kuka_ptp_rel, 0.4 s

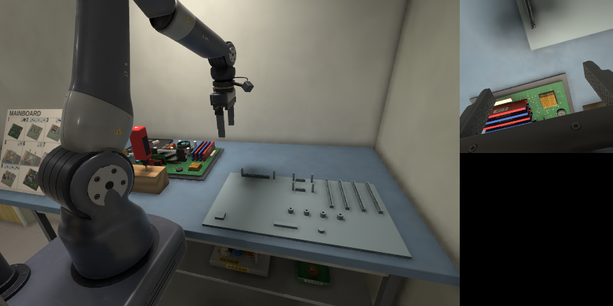R joints 16 29 85 1 66 73, 490 -116 191, 0 1 -100, -100 -2 0, 110. Torso joints 539. Base. Camera -183 -334 424, 86 28 -42, 27 -96 -7

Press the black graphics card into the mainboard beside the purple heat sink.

END
